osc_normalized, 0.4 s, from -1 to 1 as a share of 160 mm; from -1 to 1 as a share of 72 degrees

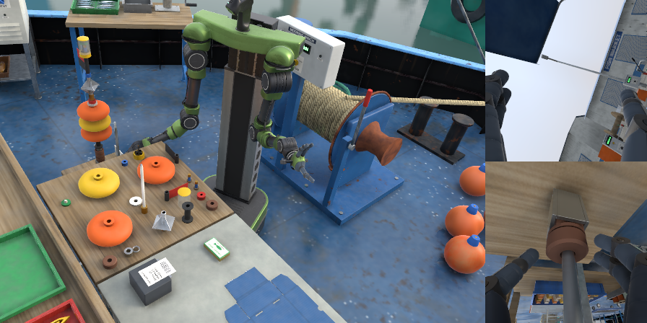R 347 -542 469, 42 -2 -91, 8 100 2, 65, tips 0 -42 145, 12 41 147, -12 41 147. L 402 523 1099, 59 55 59, 43 40 -81, 126, tips 0 75 145, 12 -74 147, -12 -74 147. Base. Camera 1805 745 2178, -73 -27 -63, -42 90 10

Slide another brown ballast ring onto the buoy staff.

[-0.114, 0.011, 0.128, 0.000, 0.000, 0.000, -0.04, 0.000, 0.000, 0.000, 0.000, 0.000, 0.000, 0.000, 0.000, 0.000, 0.000, 0.000, 0.000, 0.000, 0.000, 0.000, -1.00, 0.000, 0.000, 0.000, 0.000, 0.000, 0.000, 0.000, 0.000, 0.000, 0.000, 0.000, 0.000]
